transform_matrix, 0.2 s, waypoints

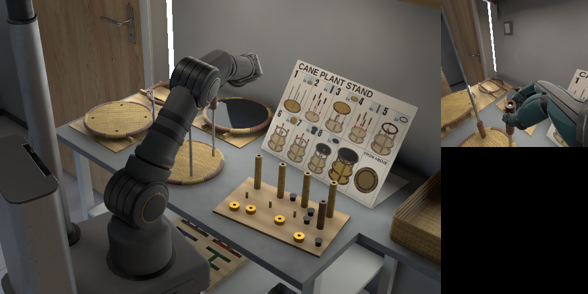R 504 383 250, -37 57 -73, 84 55 0, 16, tips 13 25 104, 18 53 105, 4 54 105. Base. Camera -338 -874 1005, 48 70 -53, 83 -56 1
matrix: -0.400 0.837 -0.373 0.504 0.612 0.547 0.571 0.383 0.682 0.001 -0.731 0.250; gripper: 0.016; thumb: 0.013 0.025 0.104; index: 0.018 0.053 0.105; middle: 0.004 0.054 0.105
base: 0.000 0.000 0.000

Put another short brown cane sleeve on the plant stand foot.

matrix: -0.399 0.838 -0.372 0.505 0.614 0.546 0.570 0.383 0.681 -0.001 -0.732 0.181; gripper: 0.000; thumb: 0.014 0.028 0.104; index: 0.018 0.051 0.105; middle: 0.004 0.053 0.105
